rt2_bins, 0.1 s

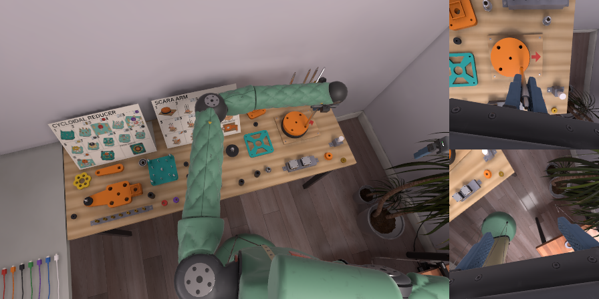R 520 -528 484, 0 0 -100, 0 -100 0, 110. L 816 -205 261, 23 2 -97, 9 -100 0, 12. Base. Camera 170 178 1329, 35 3 -94, 8 -100 0

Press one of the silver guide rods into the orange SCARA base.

0 128 128 128 128 128 128 0 128 127 127 128 128 128 255 128 128 128
